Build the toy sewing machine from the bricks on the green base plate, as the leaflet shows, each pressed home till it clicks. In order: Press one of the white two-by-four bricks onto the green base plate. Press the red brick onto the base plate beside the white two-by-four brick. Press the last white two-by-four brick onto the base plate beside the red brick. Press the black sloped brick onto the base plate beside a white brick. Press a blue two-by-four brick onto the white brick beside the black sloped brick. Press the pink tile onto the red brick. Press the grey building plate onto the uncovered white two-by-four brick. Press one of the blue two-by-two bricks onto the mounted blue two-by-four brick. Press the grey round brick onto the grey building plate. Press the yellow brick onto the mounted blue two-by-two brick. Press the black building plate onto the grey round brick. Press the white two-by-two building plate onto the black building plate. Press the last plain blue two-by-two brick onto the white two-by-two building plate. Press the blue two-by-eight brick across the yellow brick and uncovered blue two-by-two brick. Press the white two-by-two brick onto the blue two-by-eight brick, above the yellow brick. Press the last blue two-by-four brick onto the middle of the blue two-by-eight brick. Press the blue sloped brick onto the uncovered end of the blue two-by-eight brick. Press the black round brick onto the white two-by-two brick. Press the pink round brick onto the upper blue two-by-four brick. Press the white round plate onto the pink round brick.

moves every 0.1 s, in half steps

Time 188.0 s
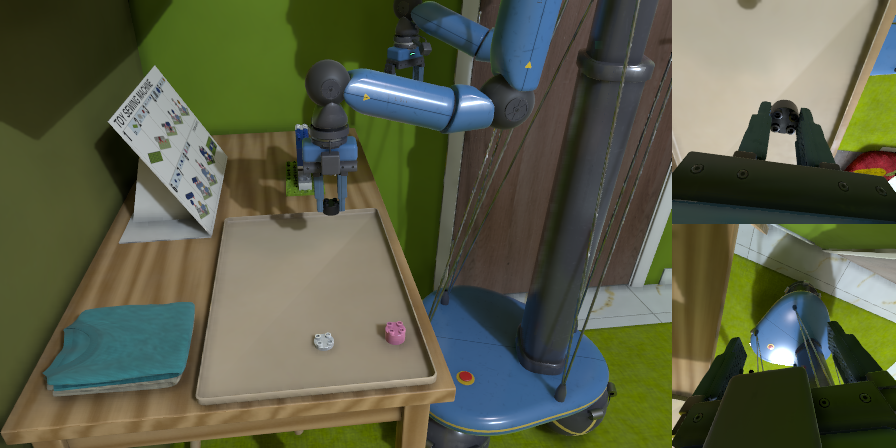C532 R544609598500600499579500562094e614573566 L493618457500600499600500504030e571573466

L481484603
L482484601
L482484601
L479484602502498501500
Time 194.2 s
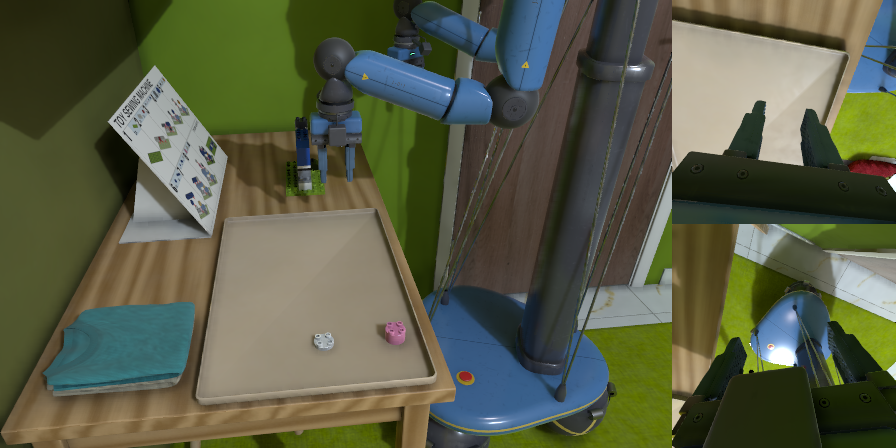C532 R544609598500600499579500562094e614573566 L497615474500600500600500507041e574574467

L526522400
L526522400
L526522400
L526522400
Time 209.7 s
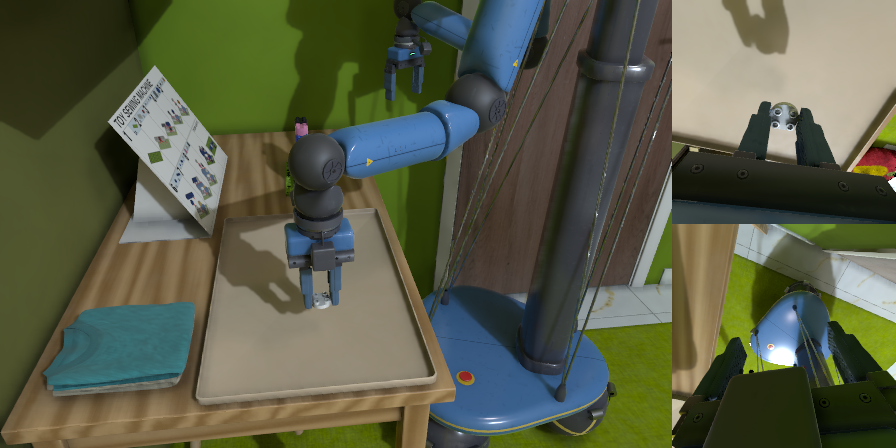C532 R544609598500600499579500562094e614573566 L489628402499600499598501518031e553569449

L491472605503502499500
L490478607500502500500
L490482607500502500500
L490482607
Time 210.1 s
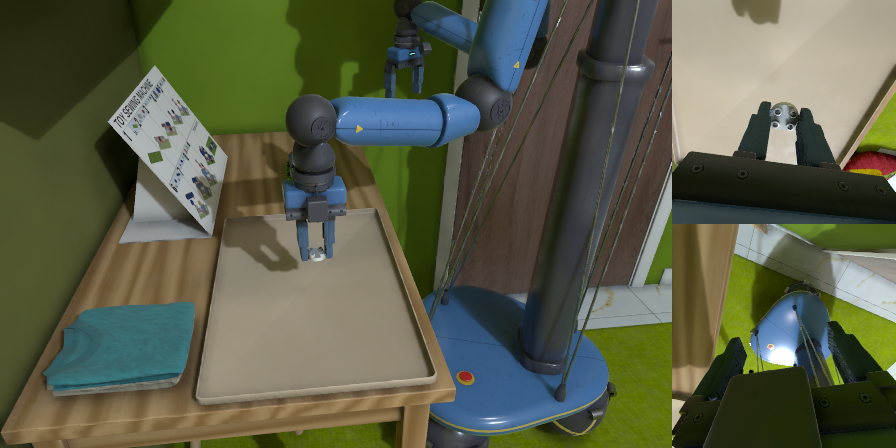C532 R544609598500600499579500562094e614573566 L487623426500600499599500516031e559571458

L490482607503502499500
L489482606
L488482608502502501500
L490482609
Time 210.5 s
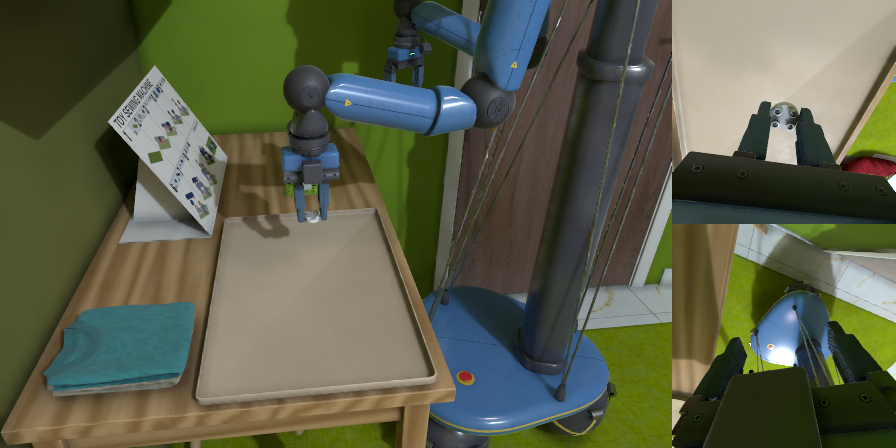C532 R544609598500600499579500562094e614573566 L485618449500600499599501515031e562572464

L490482607500502500500
L490482607501504498500
L488480608
L489480606
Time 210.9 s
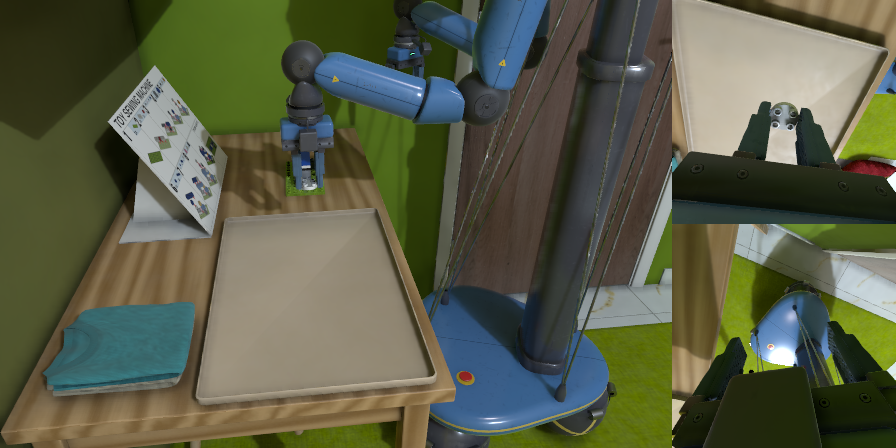C532 R544609598500600499579500562094e614573566 L483613472500600499599500513031e561572467

L489480606502502501500
L490480609
L490482609
L489482606502502501500
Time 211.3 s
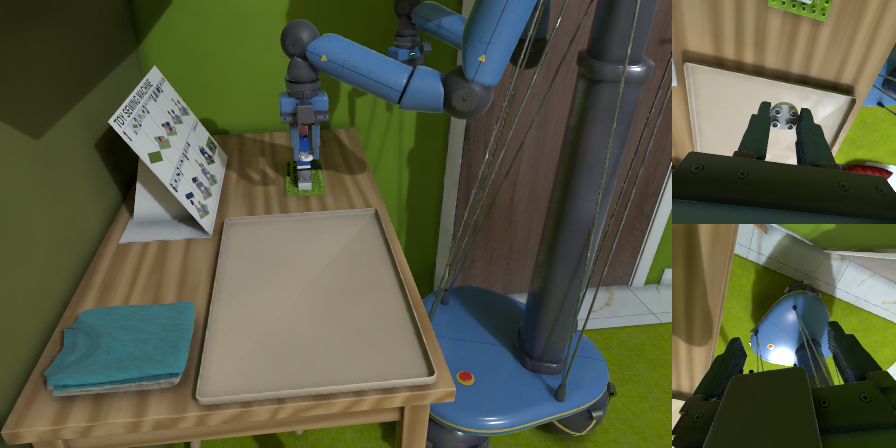C532 R544609598500600499579500562094e614573566 L480609496500600499599500512031e555571473

L489482606
L490484607501502498500
L490488607501502498500
L490492607502502501500
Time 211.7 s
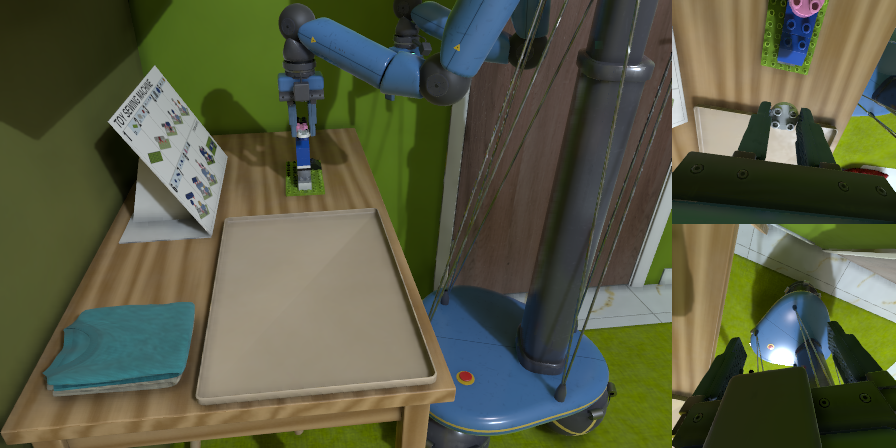C532 R544609598500600499579500562094e614573566 L478605519500600499599500510031e547567482

L489496604502502501500
L490500598
L492504584502502501500
L494508563
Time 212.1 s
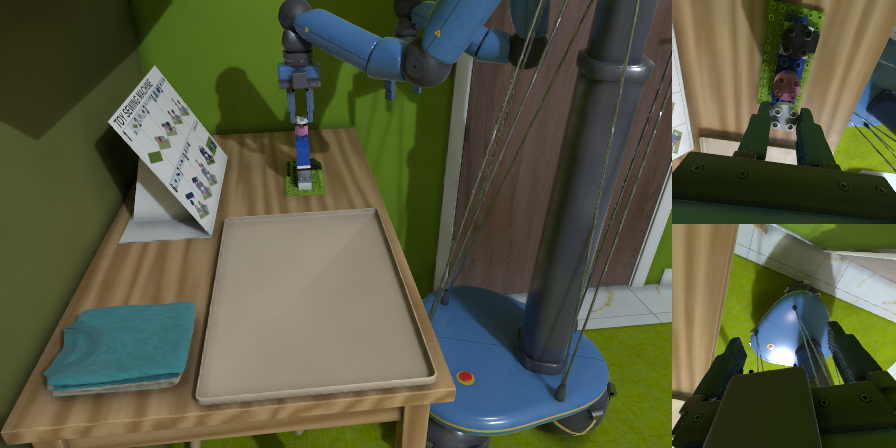C532 R544609598500600499579500562094e614573566 L476605539500600500600500509031e540562493

L496510540
L498512521
L499510506500502500500
L499504502
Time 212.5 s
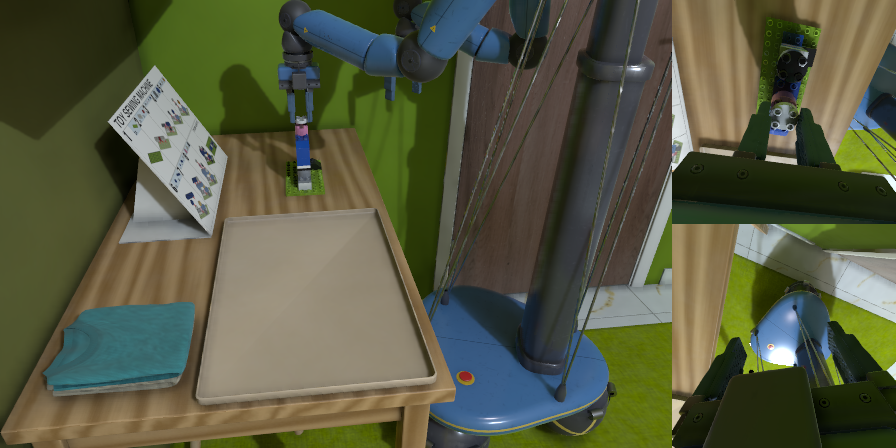C532 R544609598500600499579500562094e614573566 L476607543500600500600500508031e539560496

hold
hold
L500506500
L500510500
L500510500
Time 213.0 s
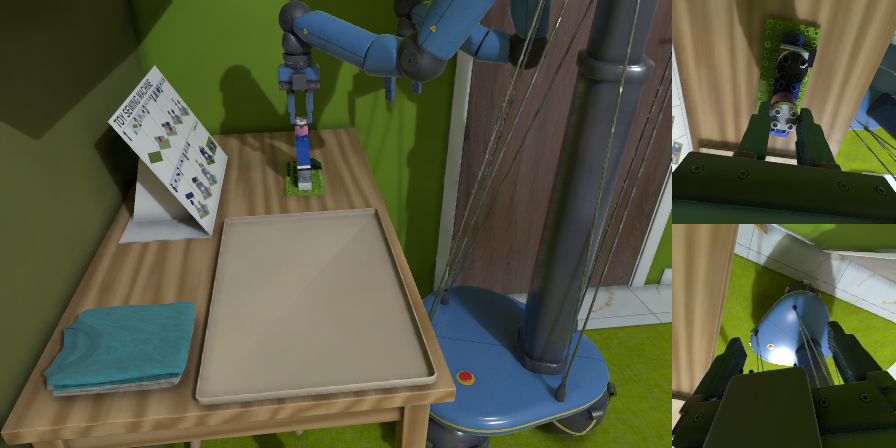C532 R544609598500600499579500562094e614573566 L475608544500600500600500508031e539560496

L500508500
L500508500
L500508500
L500510500
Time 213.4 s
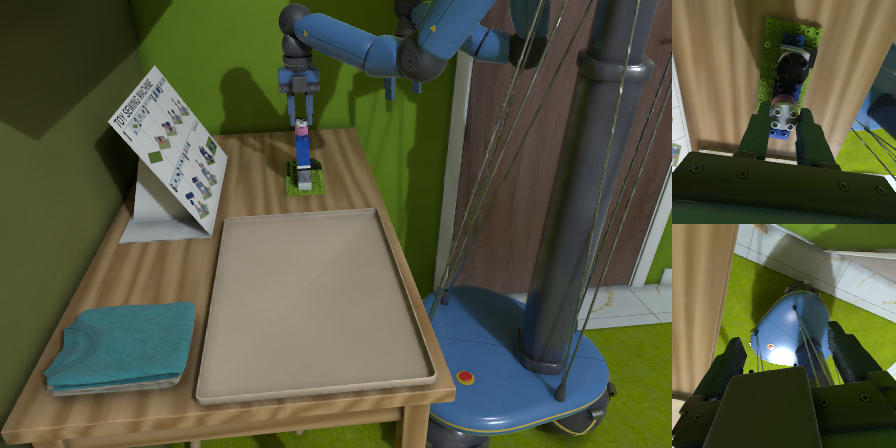C532 R544609598500600499579500562094e614573566 L475609544500600500600500508031e539560496

L500514500
L500518500
L500520500
L500520500
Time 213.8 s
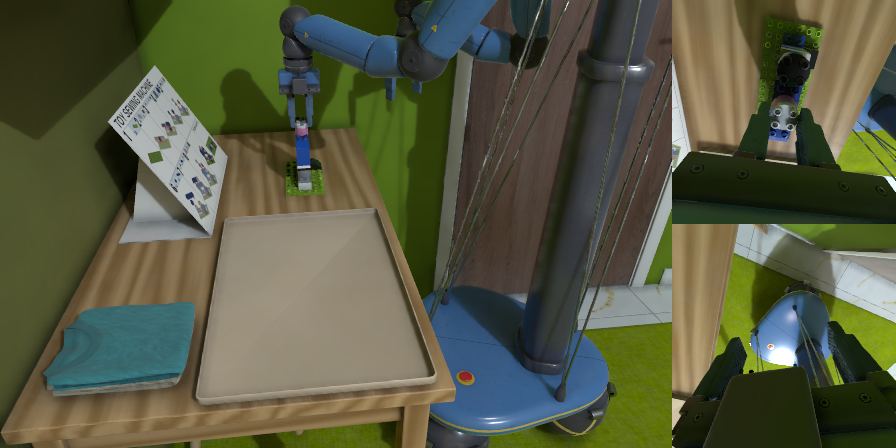C532 R545609598500600499579500562094e614573566 L475610544499600500600501508031e539560496

hold
hold
L500510500
L500504500500500500511
hold
